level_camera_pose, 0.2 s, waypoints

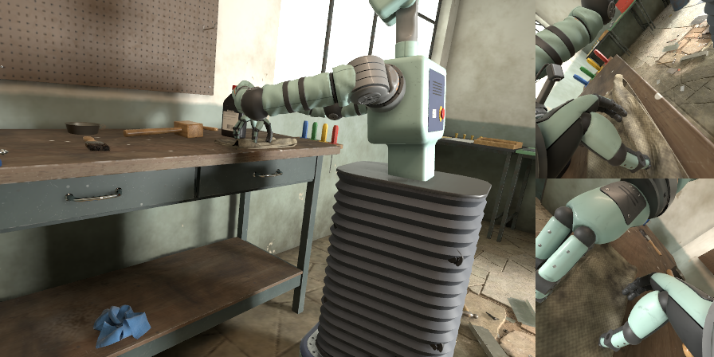R -74 180 1467, -3 100 -2, -77 -4 -64, 66, tips 13 0 104, 18 79 105, 3 79 105. L -5 179 1397, 3 100 3, -64 4 -76, 66, tips 13 0 104, 18 -78 105, 4 -79 105. Base. Camera 1085, 2 23 97, 100 -9 0
R481545617497600498423496436066t500500500i500500500m500500500 L499545599503600503436504424066t500500500i500500500m500500500 B500500500

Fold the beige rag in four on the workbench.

R481546617497600498423496436066t500501500i500499500m500499500 L499546599503600503436504424066t500499500i500501500m500501500
